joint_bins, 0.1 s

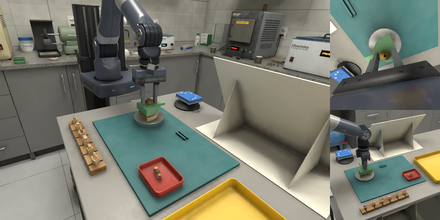R joints 9 42 76 0 61 7, 558 -77 96, 1 0 -100, -28 -96 0, 36. Torso joints 500. Camera 1068 -458 375, -66 60 -45, 65 75 5

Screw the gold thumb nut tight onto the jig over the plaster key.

128 128 128 129 128 86 82 128
